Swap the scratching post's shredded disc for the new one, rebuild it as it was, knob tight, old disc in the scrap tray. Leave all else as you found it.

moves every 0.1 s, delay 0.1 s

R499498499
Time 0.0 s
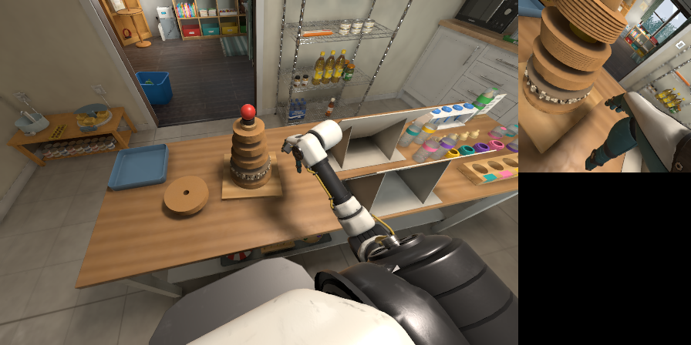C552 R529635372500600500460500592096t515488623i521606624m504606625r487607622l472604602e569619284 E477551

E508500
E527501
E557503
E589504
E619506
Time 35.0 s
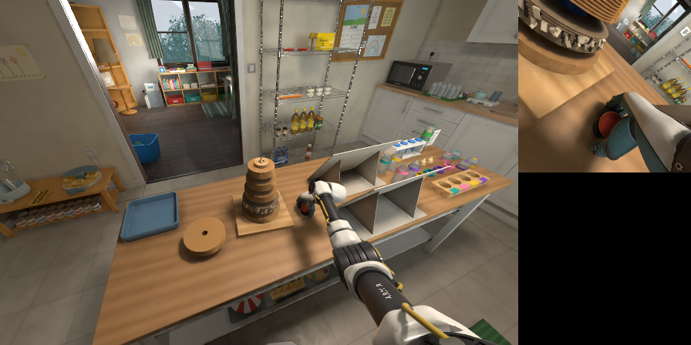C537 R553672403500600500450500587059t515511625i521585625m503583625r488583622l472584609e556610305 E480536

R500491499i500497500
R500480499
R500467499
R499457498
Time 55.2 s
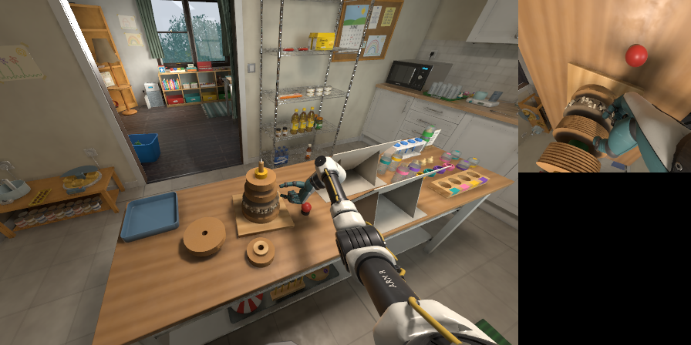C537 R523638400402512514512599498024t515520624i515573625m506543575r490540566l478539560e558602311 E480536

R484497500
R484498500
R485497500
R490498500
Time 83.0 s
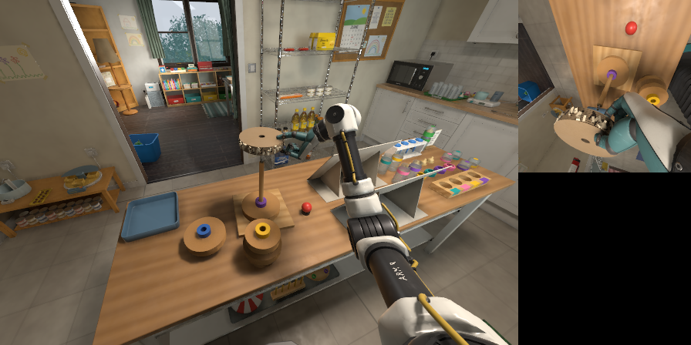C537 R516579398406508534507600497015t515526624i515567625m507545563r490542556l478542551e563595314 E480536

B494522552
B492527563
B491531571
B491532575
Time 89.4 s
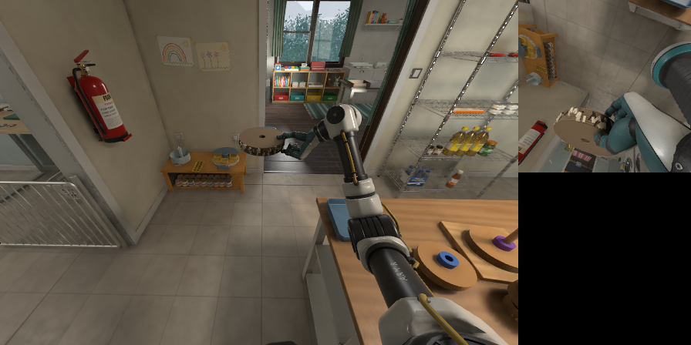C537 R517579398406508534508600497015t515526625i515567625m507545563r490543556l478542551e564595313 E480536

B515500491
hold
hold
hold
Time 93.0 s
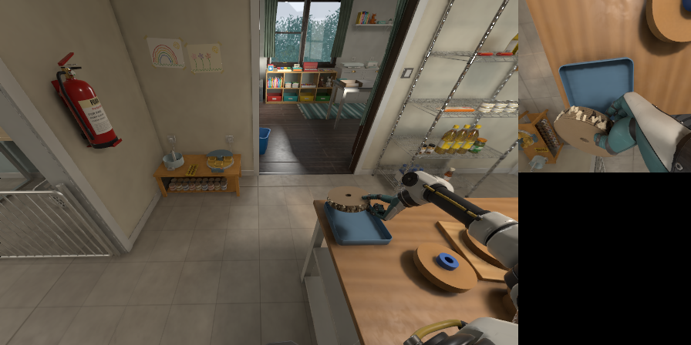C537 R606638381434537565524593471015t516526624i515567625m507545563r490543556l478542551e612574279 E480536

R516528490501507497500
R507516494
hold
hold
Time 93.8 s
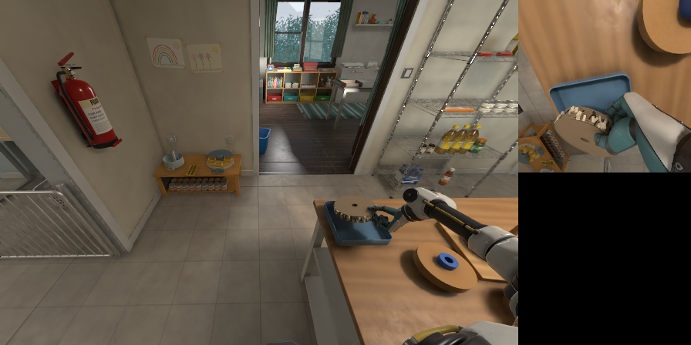C537 R612648378441539570525592470015t516526624i515567625m507545563r490543556l478542551e612578277 E480536

R499502498
R498509498500500499500
R498516498
R498520498
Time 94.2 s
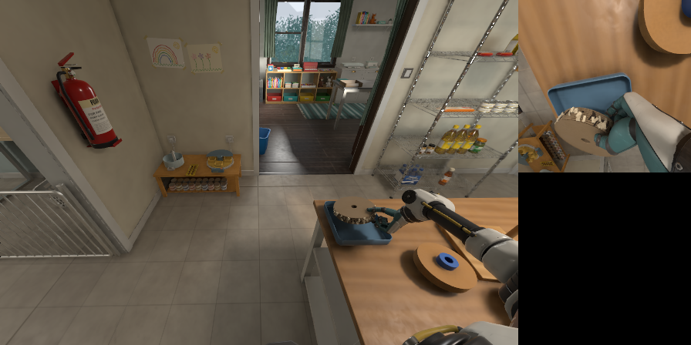C537 R612651378441540570526592470015t515526624i515567625m507545563r490543556l478542551e611580277 E480536

R499519498
R499516498
R499510499t500509498i501492498
Rt500499500i500499500
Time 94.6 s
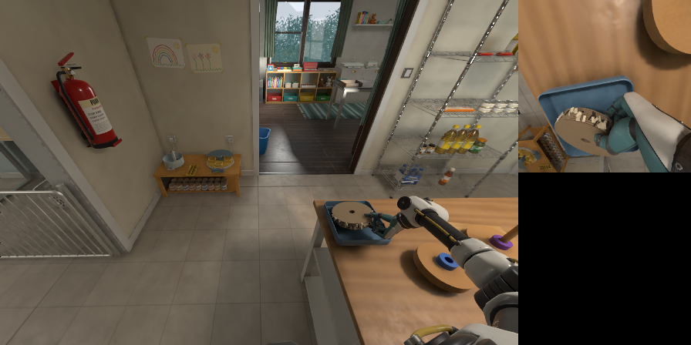C537 R612658378441540570526592470015t515526624i515567625m507545563r490543556l478542551e607588277 E480536

Rt500498500i500502500
Rt500496500i500504500
Ri500503500
hold
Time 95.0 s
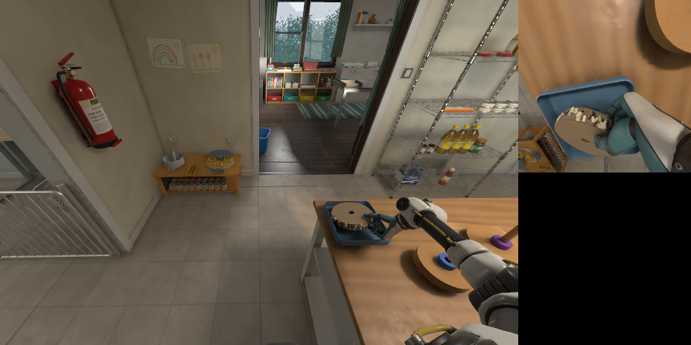C537 R612659378441540570526592470020t515522625i515571625m507545563r490543556l478542551e606590277 E480536

hold
hold
R498499499498500497500t500497500i500503500m500499505r500499502l500499501
R497500500493500494500i500504500m500499506r500498506l501498506
R496501501489500491500t501496500i501507500m500500506r500499505l501499504
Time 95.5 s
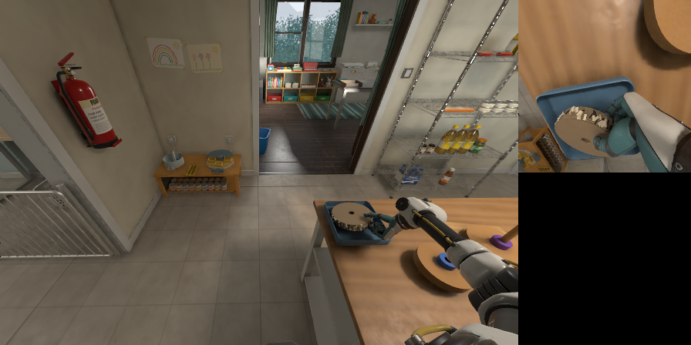C537 R612659378442542570528591469024t515520624i514574625m507544565r490542557l478541551e606590277 E480536

R495502503487501489500t500497500i501506500m500500506r500499503l501499503
R495502503487501488500t500495500i501507500m500500505r500498503l501499503
R495502503486501488500i501505500m500500504r500498504
R496502503486500489500t500495500i500506500
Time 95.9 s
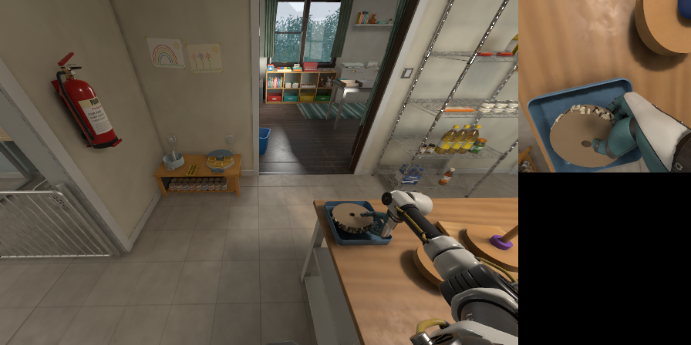C537 R612662379449560561540580454033t515515625i515582625m507544573r490540562l479539557e600596282 E480536

R496503503486500489500r500500502l500500502
R496503502487500489500t501496500i500505500r500501501
R497502500487501489500t500497500i500503500r500501501
R499501497489501490500t500497500i500502500
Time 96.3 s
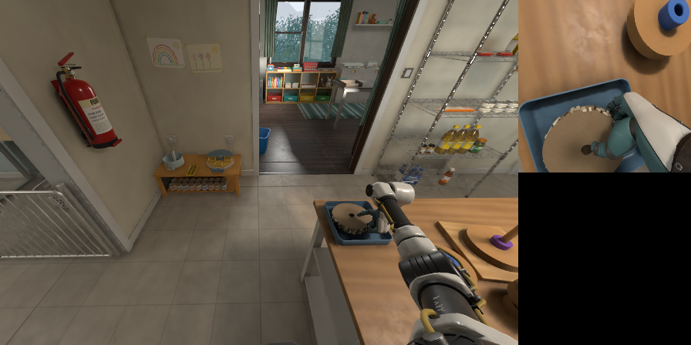C537 R611664379459577549550564441041t515511625i516589625m507544574r490540565l479539559e588602293 E480536

R502500493491500493500
R504499492495500495500i499499500
Ri499496500
Ri500496500
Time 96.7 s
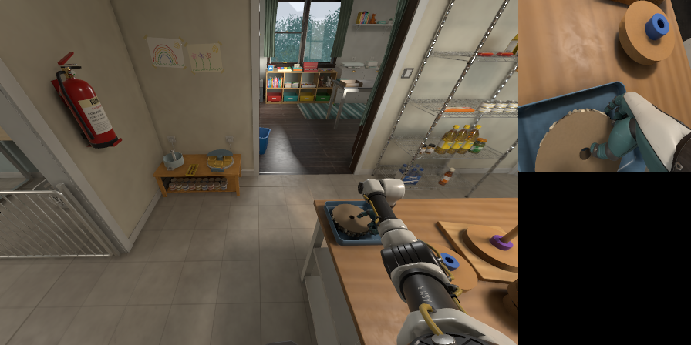C537 R613665378466585541555553435043t515508625i515590625m507544574r490540566l479539559e581602300 E480536

R499498498500500500500i500497500
Ri500498500
hold
R499496497
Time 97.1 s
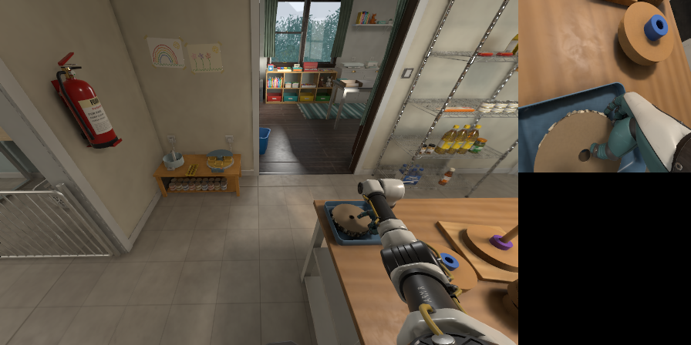C537 R613665377466585541555553435042t515508625i515586625m507544574r490540566l479539559e581602300 E480536

R501486495502500502500
R504474493504500503500
R507460491506500504500
R506452490506500505500
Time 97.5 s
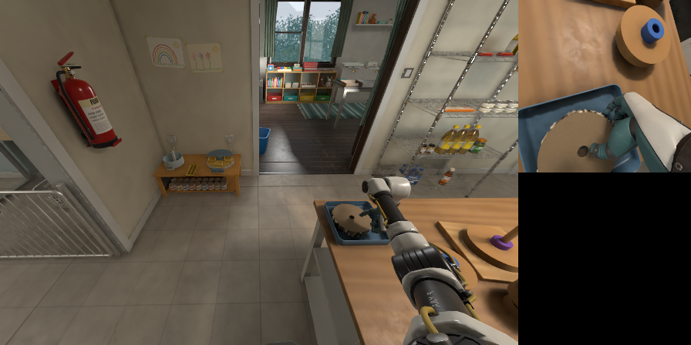C537 R614659376465583543553556436041t515508625i515585625m507544574r490540566l479539559e585601296 E480536

R503446492505500504500
R500445496
R498450498
R498460499500499501500
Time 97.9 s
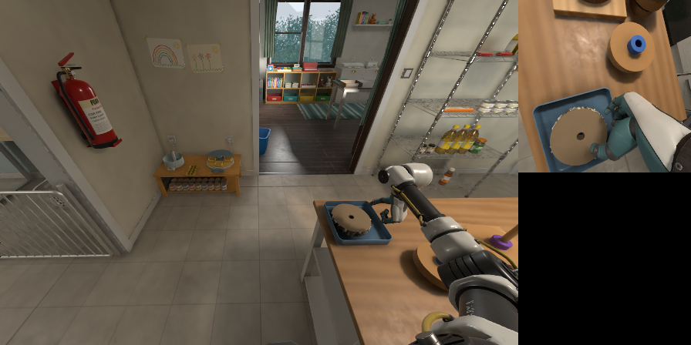C537 R615641375462579548551561440041t515508625i515585625m507544574r490540566l479539559e600591288 E480536

R499476499
R499488499
hold
hold
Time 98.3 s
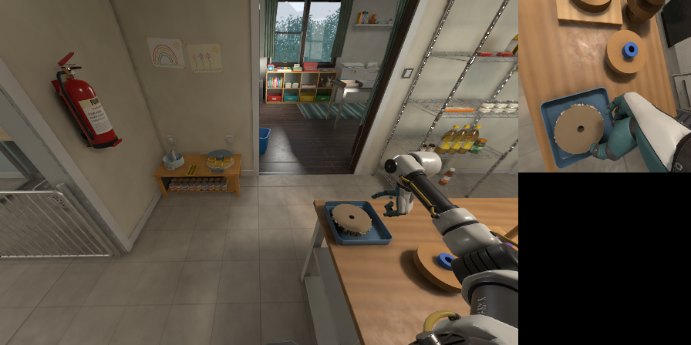C537 R615633375461579547551562440041t515508625i515585625m507544574r490540566l479539559e603586287 E480536

hold
B498499497
B492497486
B484494471
B476490456
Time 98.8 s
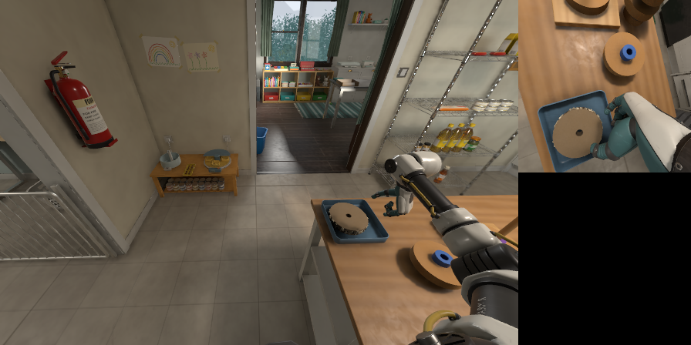C537 R615633374461579547551561440041t515508625i515585625m507544574r490540566l479539559e603585287 E480536

B468488444
B462486434
B458485428
B457485424
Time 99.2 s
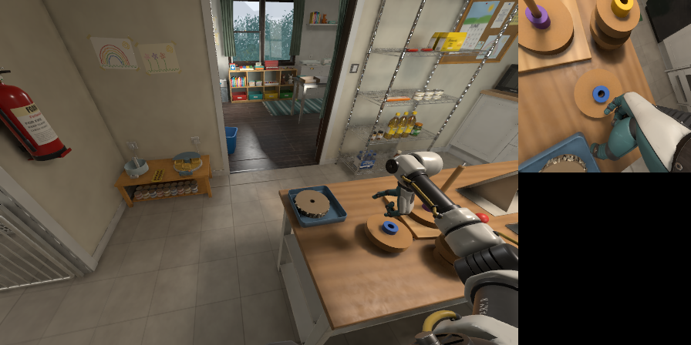C537 R615633374460579547551562440041t515508625i515585625m507544574r490540566l479539559e600585290 E480536

B457485424
B460486429
B463487435
B470489446
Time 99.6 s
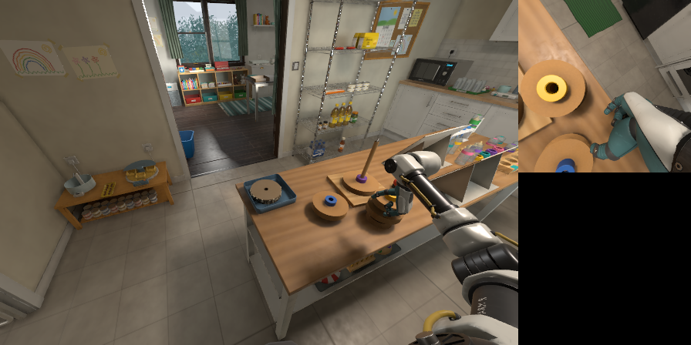C537 R614632375460579547551562440041t515508625i515585625m507544574r490540566l479539559e600585291 E480536

B478491460
B486495475
B494498489
hold
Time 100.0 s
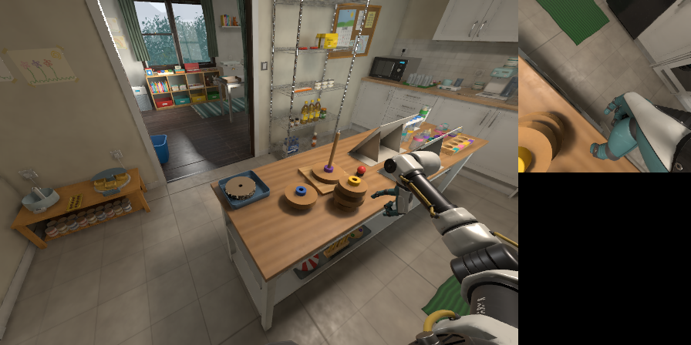C537 R613632375460578548551562440041t515508625i515585625m507544574r490540566l479539559e601586289 E480536

R498499501
hold
hold
hold
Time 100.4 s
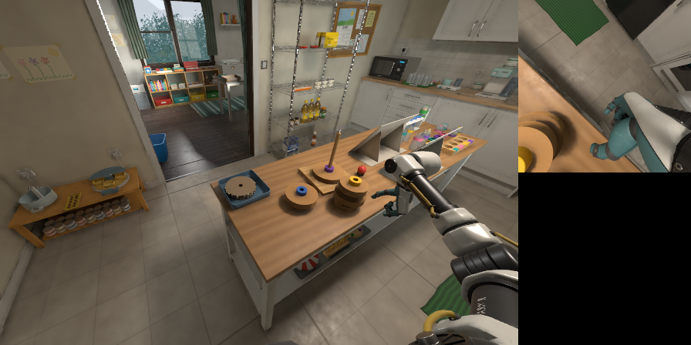C537 R615633375461579547551561440041t515508625i515585625m507544574r490540566l479539559e604586286 E480536

hold
hold
hold
hold
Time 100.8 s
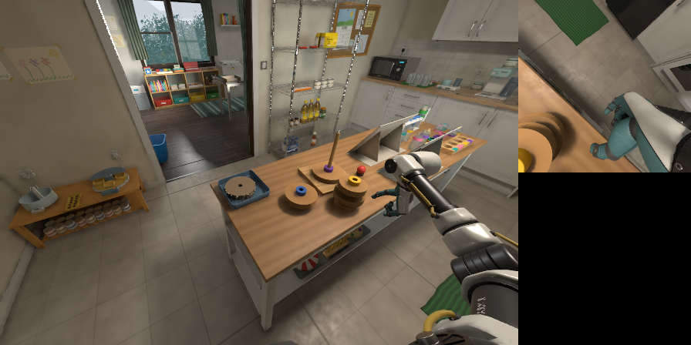C537 R614633375460579547551562440041t515508625i515585625m507544574r490540566l479539559e603586287 E480536

hold
R498499499i500499500
R491504502503500502500t500502500i500496500
R482511507505501504500t501507500i501491500m500500498r500500498l500501499
R472519513509502507500t500501500i500497500m499500500r500500501l501500500
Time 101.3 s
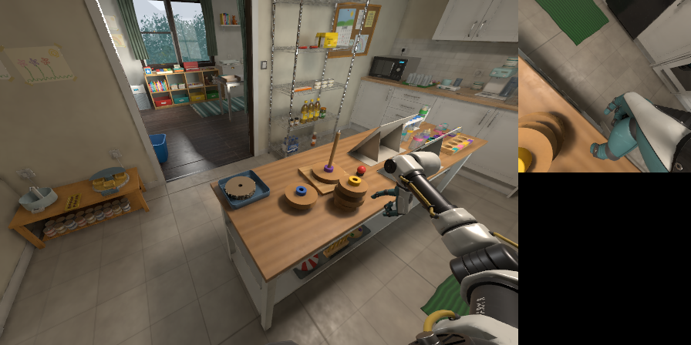C537 R614633375460578548551562440040t515509625i515584625m507544574r490540566l479539559e603586287 E480536

R463525517512502509500t500507500i500493500m500500499r500500499l500500499
R458530518514502511500t500501500i500499500m500500501r500500501l500500501
R456531518515503512500t500506499i500492499m500500499r500500499l500500499
R455531518515503512500t500500499i500499500m500500501r500500501l500500501
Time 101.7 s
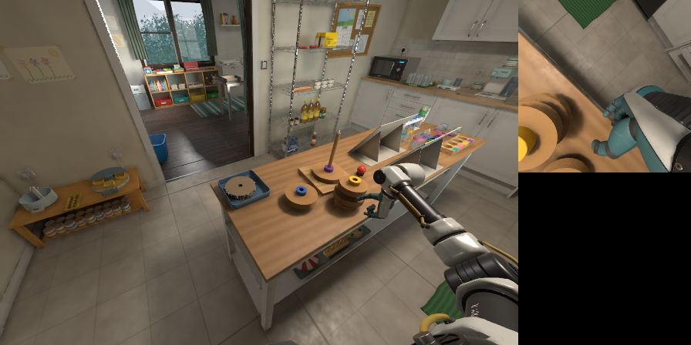C537 R601642382453566559542575449031t515515625i515576625m506544573r490540565l478539559e601592285 E480536

R454531517516503512500t500505499i500494499m500499500r500500499l501500500
R453530517517504512500t500502501i500501501m500500501r500500501l500500501
R454530516517504512500t500505500i500496500r500501500l501500500
R453529516518505512500t500501501i500502501m500500501r500500501
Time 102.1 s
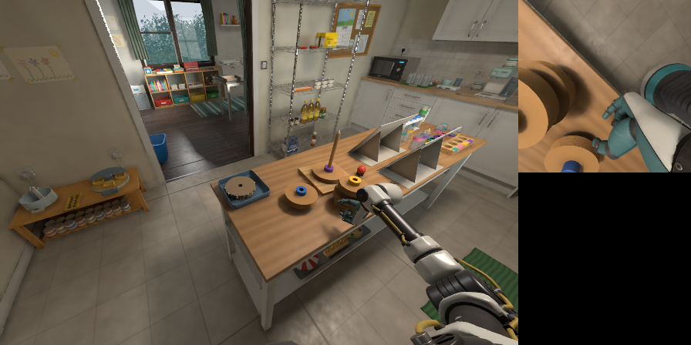C537 R584654389447545572527589464025t515518624i515572625m506543573r490540565l479539559e595603282 E480536

R455526517518505512500
R462520518515505510500t500499500
R471512517512504507500
R483505511507502504500
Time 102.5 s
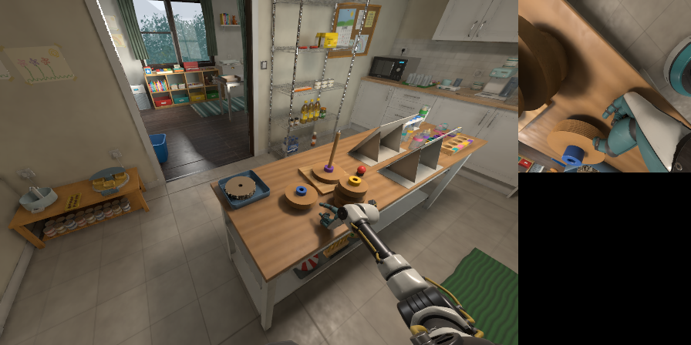C537 R568663396447519583510598484024t515519625i515574626m506543574r490540566l479539559e584616280 E480536

hold
R499498500
hold
hold
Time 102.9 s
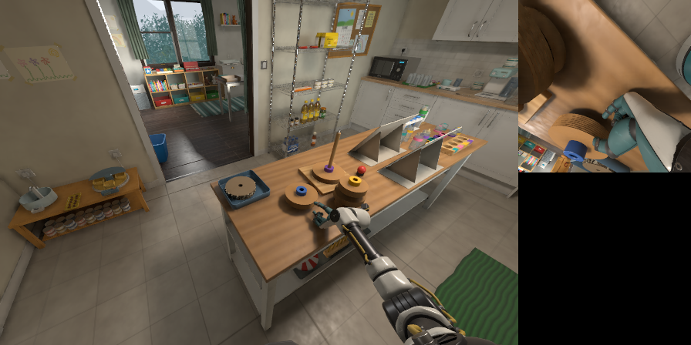C537 R564665399448512585506599490025t515519624i515574626m506543574r490540566l479539559e579618281 E480536

hold
R497498504
R495498509501501500500
R492498513
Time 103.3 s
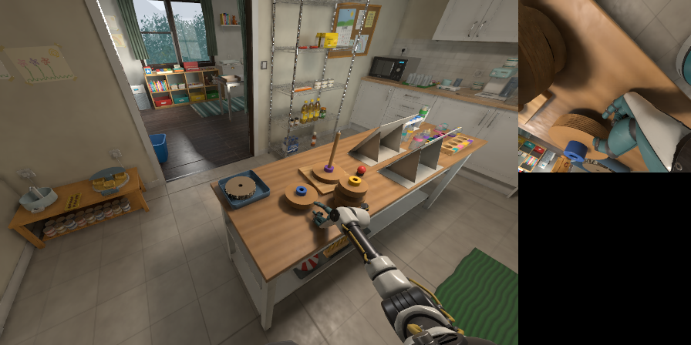C537 R563665400448512585506599489025t515519624i515574626m506543574r490540566l479539559e579618281 E480536

R491498513
R491498513
R491499512
hold
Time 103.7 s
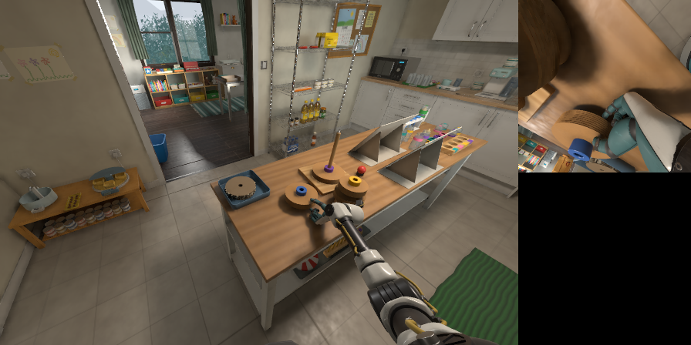C537 R560665406449512585506599490025t515519624i515574626m506543574r490540566l479539559e574619286 E480536

R497498503
hold
Rt500505500i500494499
hold
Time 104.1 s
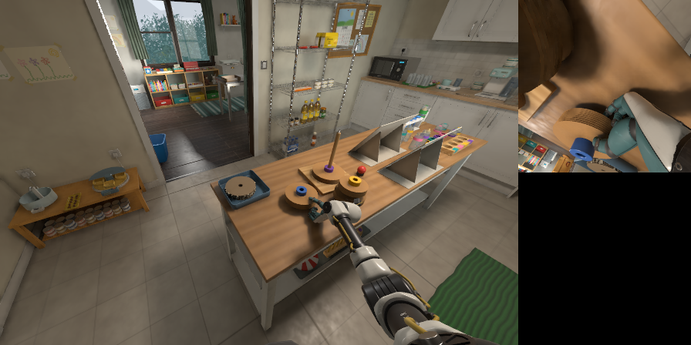C537 R560665407449512585506599490025t515519624i515574626m506543574r490540566l479539559e571618289 E480536

Rt500505500i500494500
Rt500499500i500496500
Ri500496500
Ri500495500
Rt500507499i500495499m500500499r500500499
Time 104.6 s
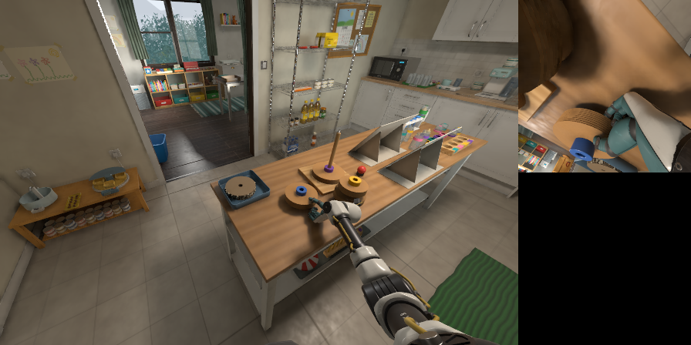C537 R560665407449512585506599490019t515521624i515566626m506543574r490540566l479539559e571618289 E480536

Rt501514498i502489497m500500497r500500497l500500498
Rt501519496i502485495
Ri502484495m500500497r500500497l501500497
Rt501518495i502483494m500500497r500500497
Rm500500497r500500497l501500498
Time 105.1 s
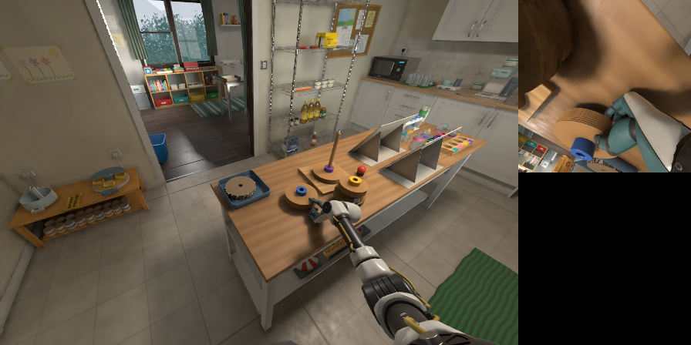C537 R560665407449512585506599490015t515524624i515565625m506543571r490540563l479539557e571618289 E480536

Rm500500497r500500497l500500498
hold
R499494499501500500500i503483495m500500497r500501497l500500498
R500487499503500502500
R500479499504500502500m500500497l500501498
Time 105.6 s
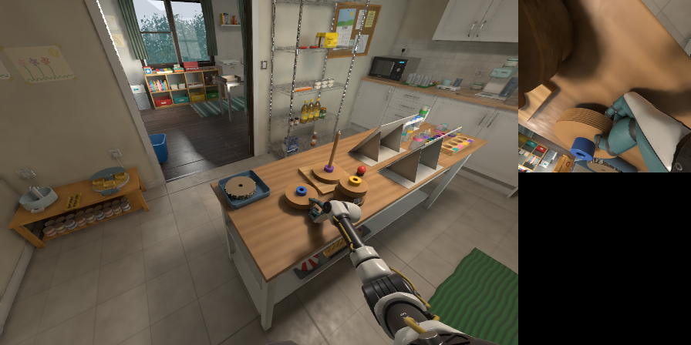C537 R560664407449511585506599490015t515524624i515565625m507544567r490540559l479539554e571618289 E480536

R500473499
R499477498m500501498r499501499
R499485498
R499494498m500501499r500501499l500501499
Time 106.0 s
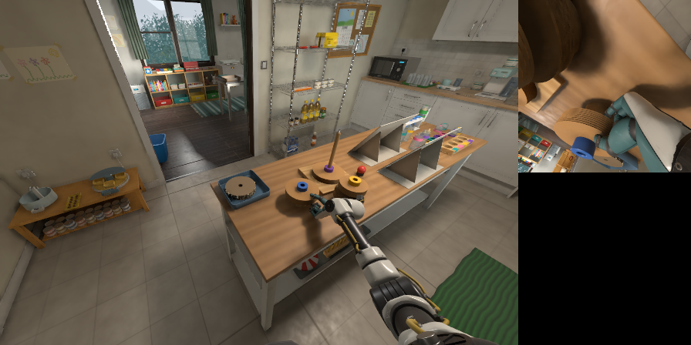C537 R560657407449508585504600494015t515524624i516565625m507544564r490541557l479540552e575617287 E480536

R499497499501500501500
hold
Rt502517496r499501499l500501499
hold
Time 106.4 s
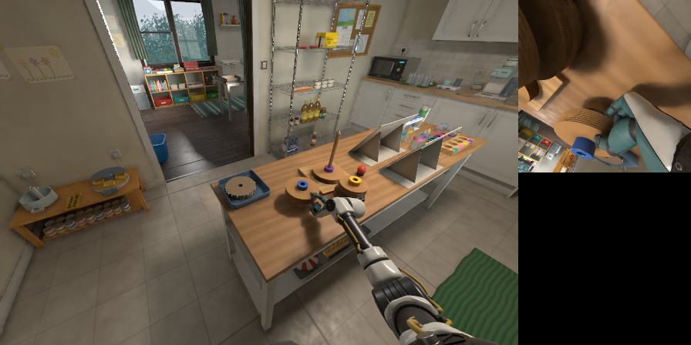C537 R560656407449507586504600494016t515524624i516565625m507545563r490542557l478541551e576617286 E480536

hold
R500486499500498500500
R500473500500496500500
R500455502501494500500
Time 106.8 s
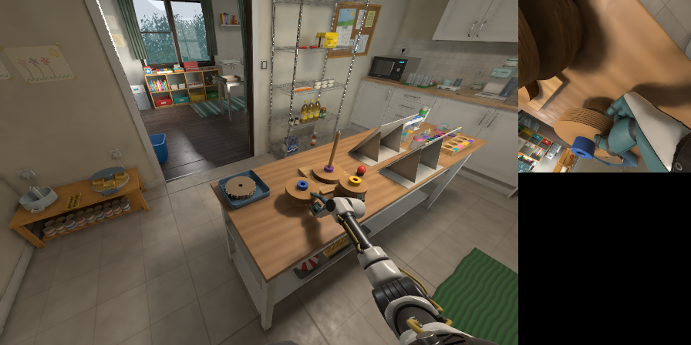C537 R560655407448507585504600494016t515524624i516565625m507545563r490542556l478542551e576617286 E480536

R500446502501494500500
R500439502501493500500
R500438501500493500500
R500437501500493500500
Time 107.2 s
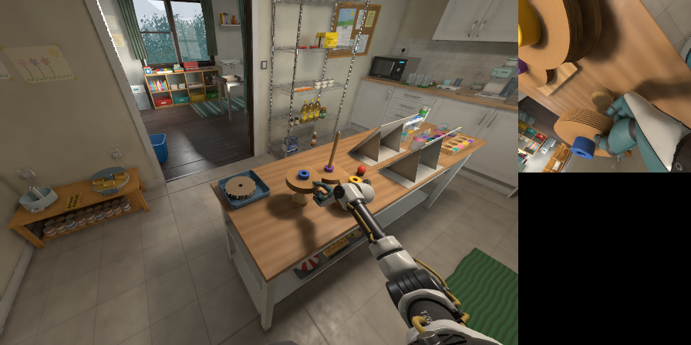C537 R560637408442507581504600495016t515524624i516565625m507545563r490542556l478542551e583610288 E480536

R499437500500493500500
R499437499501493500500
R499437498501493500500
R500437497500493500500
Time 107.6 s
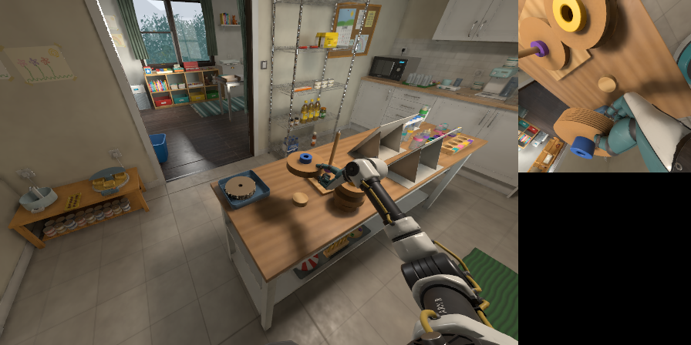C537 R560614408435507576505600495016t515524624i516565625m507545563r490542556l478542551e589600293 E480536

R500440496500494501500
R500449496500495501500
R500460496
R499476498501498500500
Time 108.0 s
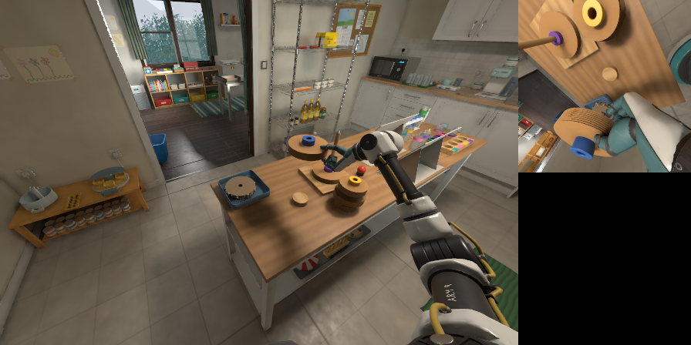C537 R560592407429507570505600495016t515524624i516565625m507545563r490542556l478542551e592591297 E480536

hold
hold
hold
R499498498
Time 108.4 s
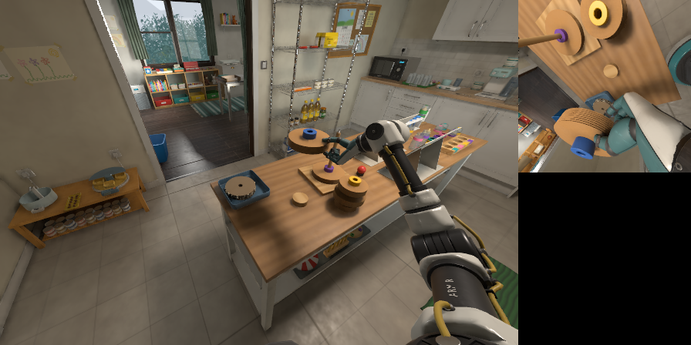C537 R560587407428507569505600496016t515524624i516565625m507545563r490542556l478542551e592589299 E480536

hold
hold
hold
B500499500
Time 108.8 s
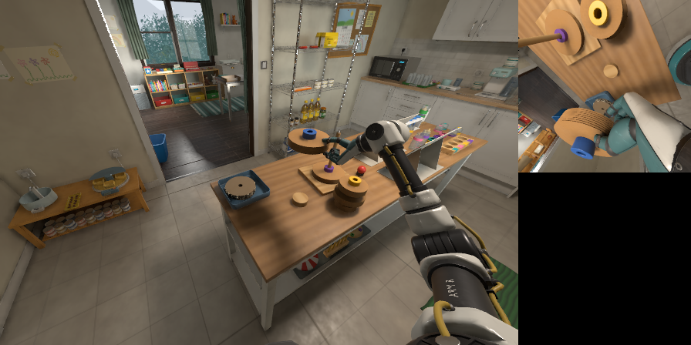C537 R560587407428507569505600496016t515524624i516565625m507545563r490542556l478542551e592589299 E480536

B500496501
B501492501
B501487502
B501482503
